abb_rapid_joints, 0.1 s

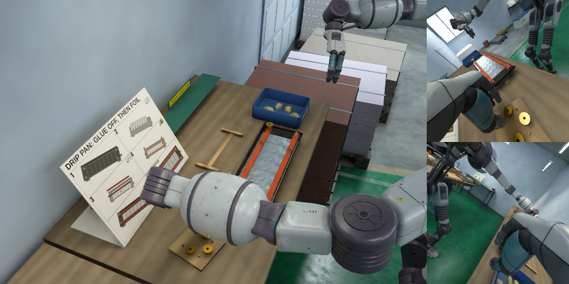R joints 84 74 -64 108 133 -73 -75, 547 -289 189, -6 27 -96, -17 94 28, 35, tips 21 31 153, 29 85 155, 6 86 155. L joints 97 54 -82 59 121 -89 -103, 749 463 70, 0 0 -100, 26 96 0, 32, tips 22 -32 153, 30 -85 155, 6 -84 155. Torso joints 486. Base. Camera 425 1113 962, 31 -71 -64, -92 -40 0
T_ROB_R: MoveAbsJ [83.6,74.0,-64.0,108.3,133.3,-73.1,-75.4], vmax, fine, tool0;
T_ROB_R: g_MoveTo 34.6;
T_ROB_R: Set_thumb [21.3,30.6,153.1];
T_ROB_R: Set_index [29.5,85.4,154.9];
T_ROB_R: Set_middle [6.1,85.7,154.5];
T_ROB_L: MoveAbsJ [97.1,53.6,-81.7,59.3,120.9,-89.5,-102.6], vmax, fine, tool0;
T_ROB_L: g_MoveTo 32.3;
T_ROB_L: Set_thumb [21.6,-31.7,153.2];
T_ROB_L: Set_index [30.1,-84.5,154.7];
T_ROB_L: Set_middle [5.5,-84.2,154.8];
Set_torso [486.0];
Set_base [0.0,0.0,0.0];

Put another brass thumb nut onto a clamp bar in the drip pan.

T_ROB_R: MoveAbsJ [83.7,74.0,-64.0,108.4,133.3,-73.1,-75.3], vmax, fine, tool0;
T_ROB_R: g_MoveTo 34.5;
T_ROB_R: Set_thumb [21.1,31.4,153.1];
T_ROB_R: Set_middle [6.1,85.3,154.7];
T_ROB_L: MoveAbsJ [96.2,54.3,-81.5,60.2,120.8,-88.8,-102.9], vmax, fine, tool0;
T_ROB_L: g_MoveTo 32.0;
T_ROB_L: Set_thumb [21.4,-32.1,153.3];
T_ROB_L: Set_index [30.1,-84.9,154.7];
Set_base [0.1,0.0,0.0];
